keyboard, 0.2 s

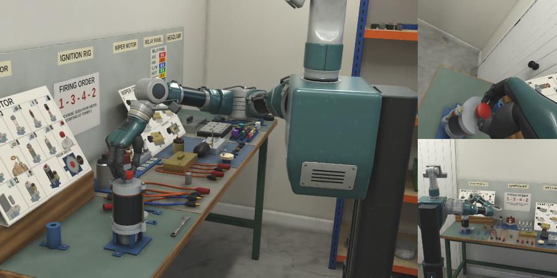R -193 449 1199, 1 100 -1, -61 0 -79, 23, tips 15 28 124, 24 68 125, 6 65 125, -10 43 56, -22 42 50. Base. Camera 656, 1 28 96, 100 -4 0

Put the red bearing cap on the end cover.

> f5 x15
